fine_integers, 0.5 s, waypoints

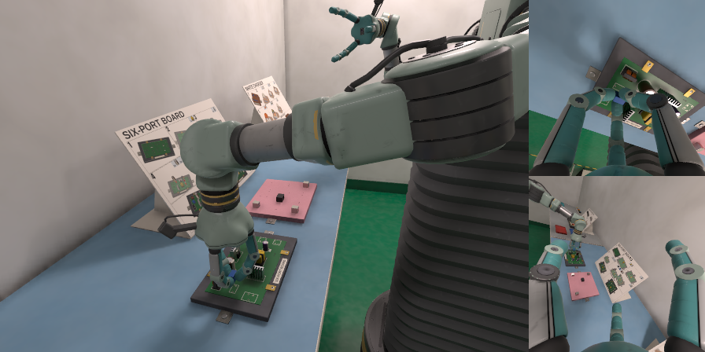R 445 -146 440, 43 90 -7, 90 -43 -6, 142, tips 0 -82 147, 71 41 147, -71 41 147. L 482 531 51, 0 0 -100, 92 -39 0, 8, tips 0 12 147, 9 -6 146, -11 -6 147. Base. Camera 242 839 420, 42 -80 -42, -90 -44 -6
44535,-14646,44021,-16108,-9477,-14411,14210,0,-8186,14666,7071,4081,14674,-7071,4081,14674,48216,53138,5142,26185,17358,37,795,0,1225,14659,945,-578,14580,-1097,-621,14653,0,0,0

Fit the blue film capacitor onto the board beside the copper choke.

44530,-14624,44025,-16115,-9481,-14407,14210,0,-8180,14669,7068,4079,14675,-7068,4079,14675,48435,53259,3787,26196,17367,53,0,0,697,14448,481,-286,14311,-479,-13,14259,2,-10,-1
